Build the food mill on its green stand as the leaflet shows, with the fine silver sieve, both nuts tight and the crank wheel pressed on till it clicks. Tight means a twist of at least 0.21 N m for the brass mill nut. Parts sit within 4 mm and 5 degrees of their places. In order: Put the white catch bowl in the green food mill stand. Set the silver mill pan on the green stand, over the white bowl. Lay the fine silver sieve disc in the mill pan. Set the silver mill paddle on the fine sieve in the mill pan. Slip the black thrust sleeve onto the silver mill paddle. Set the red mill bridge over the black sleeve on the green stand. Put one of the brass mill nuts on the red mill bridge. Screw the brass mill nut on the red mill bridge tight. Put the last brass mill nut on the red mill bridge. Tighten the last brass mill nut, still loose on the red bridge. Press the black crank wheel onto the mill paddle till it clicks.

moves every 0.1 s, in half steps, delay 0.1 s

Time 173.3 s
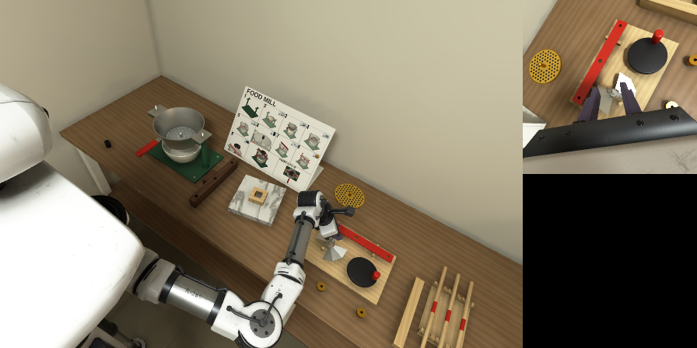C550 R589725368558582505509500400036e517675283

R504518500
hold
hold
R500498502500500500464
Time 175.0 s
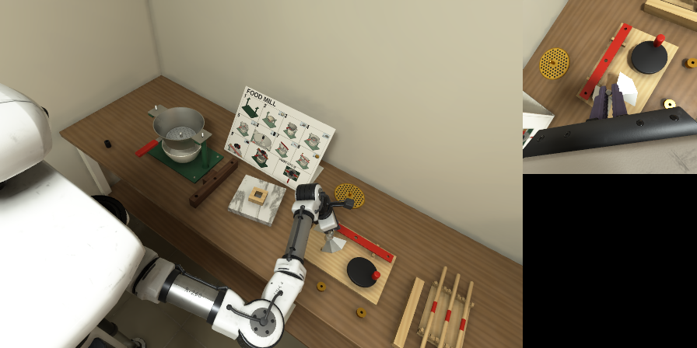C550 R583715372557582510516500401009e517669282

R409462556500474500500
R407464556500474500500
R404464558500472500500
R404462558500472500500
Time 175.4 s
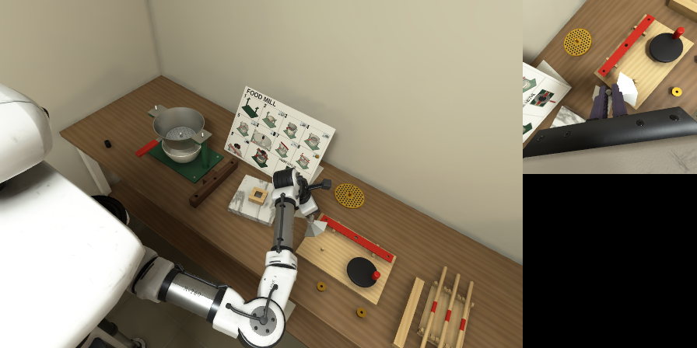C550 R564708383554581520535500406009e518666283

R406462558500472502500
R406464558500474502500
R404464558500474500500
R404464558500472500500
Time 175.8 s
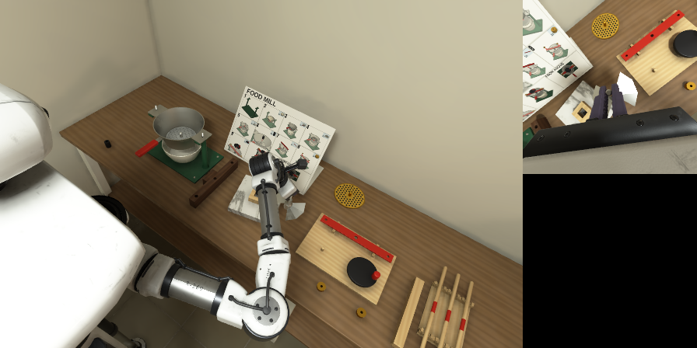C550 R544700395549582530552500414009e520663288

R407462556500472500500e514472541
R405464556500474502500
R405464556500474502500
R405464556500472500500
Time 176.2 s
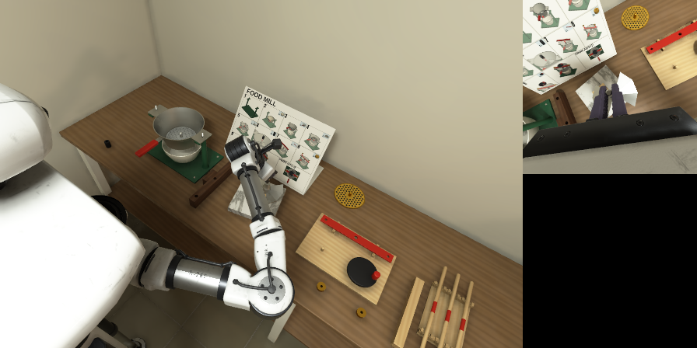C550 R524693407542582538567500426009e523658298

R405462556500472500500
R405462556500474500500
R405462556500474500500e506468571
R405462556500472500500
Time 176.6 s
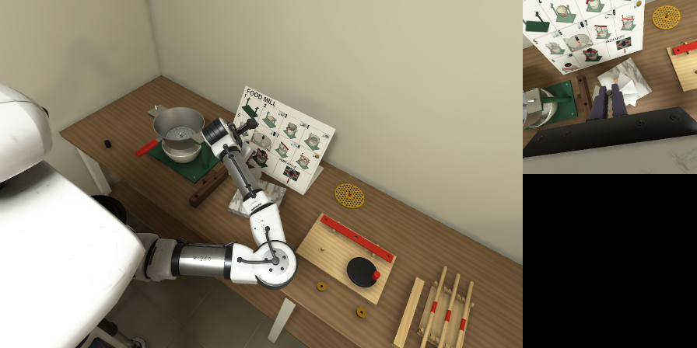C550 R505685418534582545580500440009e525653312

R405462556500472502500
R405464556500472502500
R404466558500472500500
R404468560502474500500e487476583
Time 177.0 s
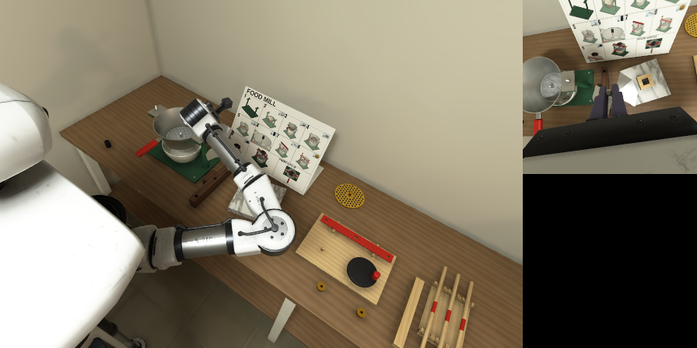C550 R488679428525583550589500455009e524649324

R404470562502474500500e480472585
R406472562500472500500
R408474564500472500500
R410480568502472500500
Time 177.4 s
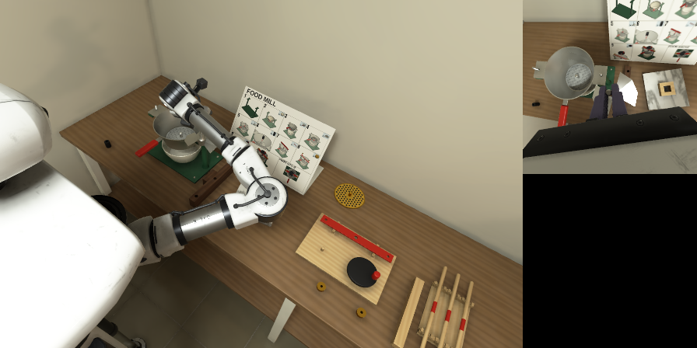C550 R466672442514583554597500475009e518643347

R411486572502472500500
R415494577502472500500e461496581
R422504583502472500500e457502578
R432518586502474500500e457512572
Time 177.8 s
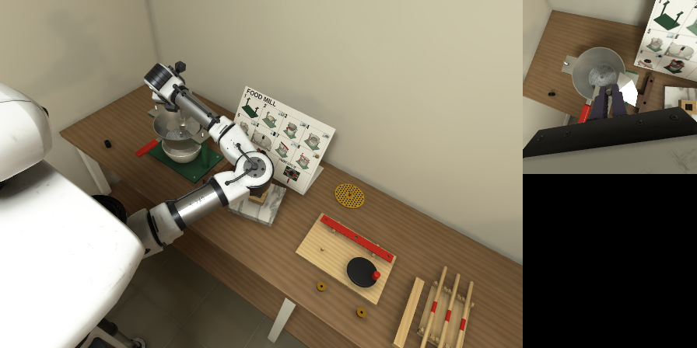C550 R448671458503582557600500495009e510642364

R452536586502478500500e462526563
R473548582504482500500e469532549
R492548566504488500500
R502540544
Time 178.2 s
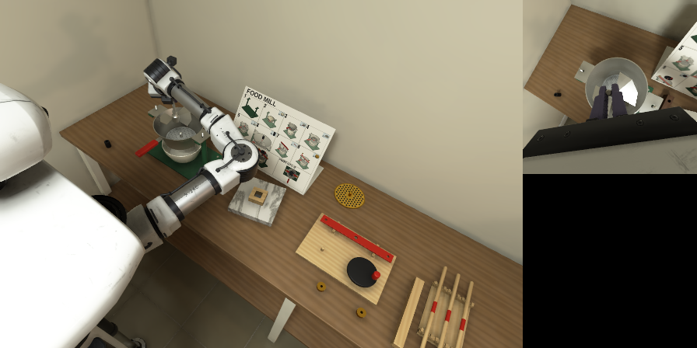C550 R441680474495582558600501508009e503648375

R506524523502498498500
hold
hold
hold
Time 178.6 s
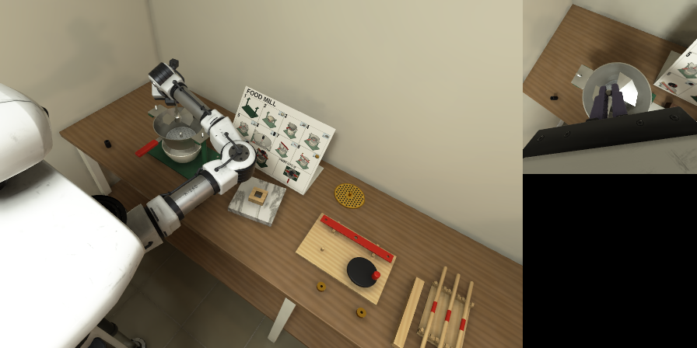C550 R441683477495581558600500509009e502650376

hold
hold
R502498500
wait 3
R500518500500502500500
R500538500
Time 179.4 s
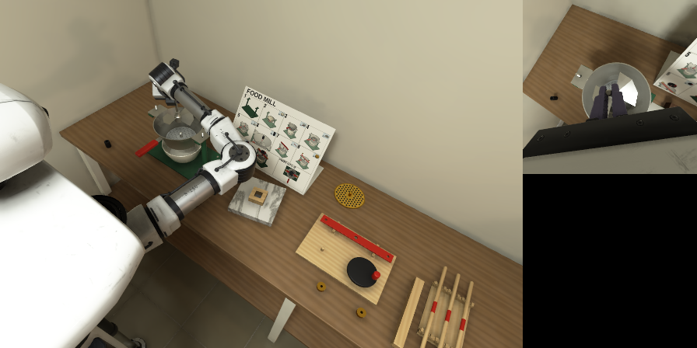C550 R442683477495581558600500509009e503650376

R500552500498502502500
R500552500
R500552500
R500544500
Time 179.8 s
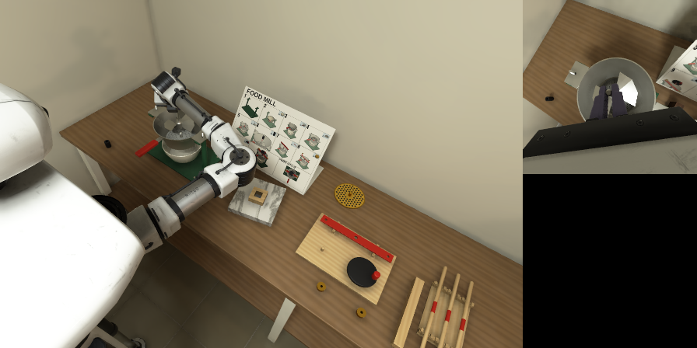C550 R442693478495582557600500508009e503657376

R500528500500502500500
hold
hold
hold
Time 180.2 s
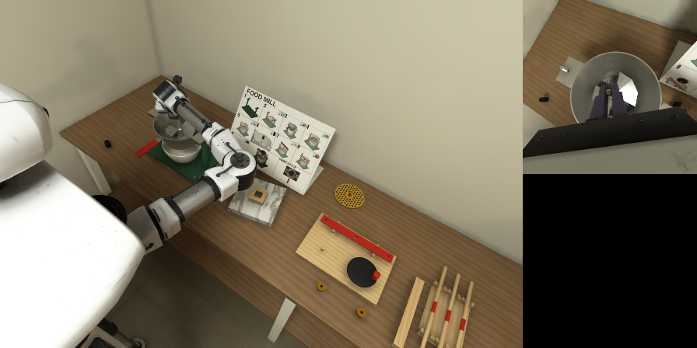C550 R441698478496582558600500507009e503659376

hold
R500504500
R500508500500498500500
R500510500e502500496
R500510500
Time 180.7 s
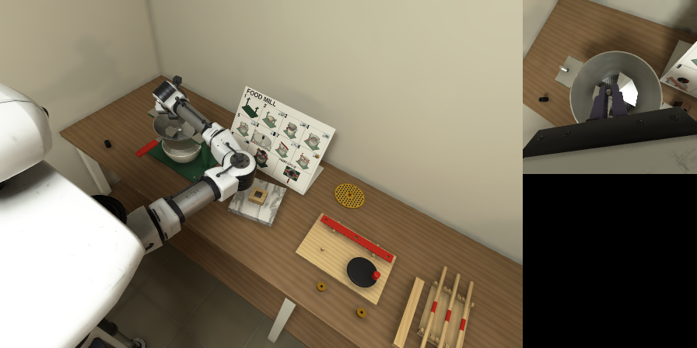C550 R441699478495582557600500508009e503659376

R500510498
R498510498
R500510500
R500510500
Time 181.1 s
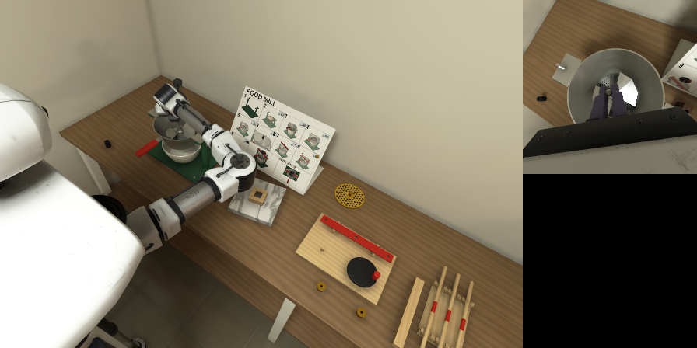C550 R441702477495582557600500508009e503660376

R500510500
R500510500
R500510500
R500508500
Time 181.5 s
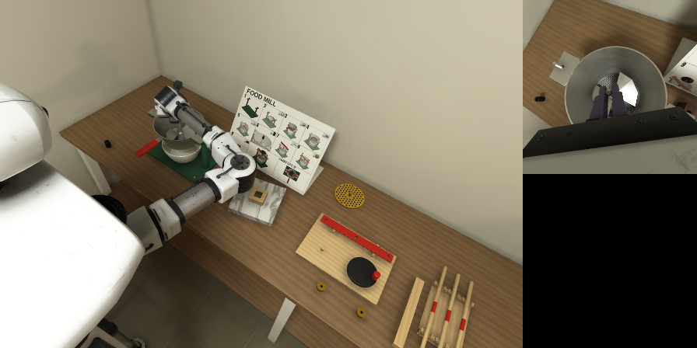C550 R441704478495582557600500508009e503661376

hold
hold
hold
R500500500502500500527
hold
